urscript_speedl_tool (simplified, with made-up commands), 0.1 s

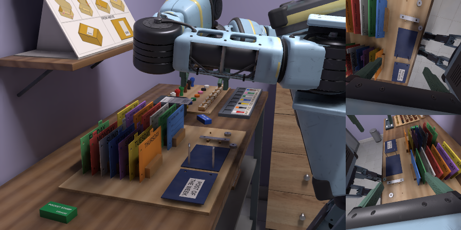R 99 315 1343, -25 64 -73, -95 0 32, 110. L 86 265 1097, 0 100 0, 94 0 -34, 110. Base. Camera 1357, 0 31 95, 100 0 0

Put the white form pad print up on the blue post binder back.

right: speedl(in_tool([-0.063, 0.048, 0.073, 0.00, 0.00, 0.00]), a=5)
right: rq_move(93)
left: speedl(in_tool([0.000, 0.000, 0.000, 0.00, 0.00, 0.00]), a=5)
left: rq_move(0)
set_base([0.000, 0.000, 0.00])
